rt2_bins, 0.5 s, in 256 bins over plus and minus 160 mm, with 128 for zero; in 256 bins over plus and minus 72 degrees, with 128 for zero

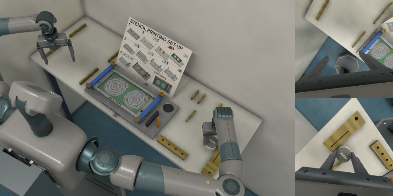R 494 -541 45, 0 0 -100, -49 87 0, 58. L 483 323 209, 0 0 -100, 57 -82 0, 128. Base. Camera -203 -545 1339, 50 26 -83, 46 -89 0

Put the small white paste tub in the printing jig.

0 128 129 148 128 128 128 155 128 128 128 128 128 128 0 128 128 128
